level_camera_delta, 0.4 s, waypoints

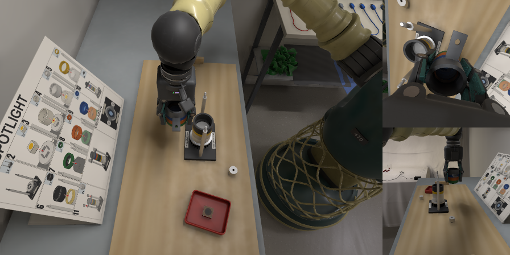R -16 485 335, -1 100 -1, -100 -1 -3, 55. Camera 655, 4 85 52, 100 -5 0

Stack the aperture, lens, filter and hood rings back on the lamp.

R550488503500505499487
